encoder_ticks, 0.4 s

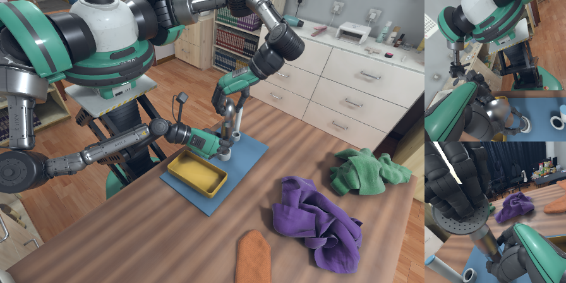R joints 43 38 -65 120 9 -41 113, 467 77 90, 10 85 -51, 99 -12 0, 13, tips 15 28 124, 15 67 125, 7 43 68, -10 40 60, -21 40 55. L joints 118 28 -110 76 145 -93 -103, 466 79 214, 0 1 -100, 84 54 0, 24, tips 15 -26 124, 18 -65 126, 4 -65 126, -12 -64 121, -28 -60 109. Torso joints 230. Base. Camera 730 -357 579, -42 57 -71, 78 62 4
2541,2485,1312,3411,2154,1578,3335,13,15,28,124,15,67,125,7,43,68,-10,40,60,-21,40,55,3390,2365,802,2918,3701,985,878,24,15,-26,124,18,-65,126,4,-65,126,-12,-64,121,-28,-60,109,230,0,0,2048

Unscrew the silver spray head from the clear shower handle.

2436,2395,1355,3444,1956,1399,3423,0,20,65,106,24,25,102,7,43,64,-10,41,57,-21,41,52,3459,2568,775,3180,3611,1356,1413,10,17,-68,105,20,-39,116,5,-53,121,-11,-59,119,-28,-60,109,228,0,0,2048
